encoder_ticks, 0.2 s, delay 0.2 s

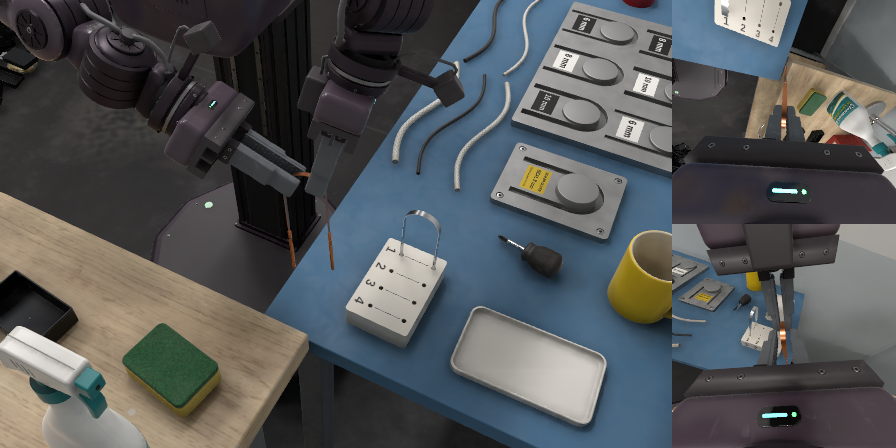R joints 105 -6 -95 82 -19 14 -99, 383 366 1067, -11 89 -44, 92 25 29, 18. L joints 37 129 -18 124 -64 40 47, 373 397 1068, 34 -17 -93, 92 26 29, 6. Torso joints 635. Camera 805 640 1597, -57 -29 -77, -46 89 0
3240,1979,965,2983,1831,2210,927,18,2466,3512,1847,3462,1325,2498,2584,6,635

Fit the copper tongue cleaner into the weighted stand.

3242,1991,967,2996,1829,2210,929,26,2466,3512,1847,3461,1325,2498,2583,4,635
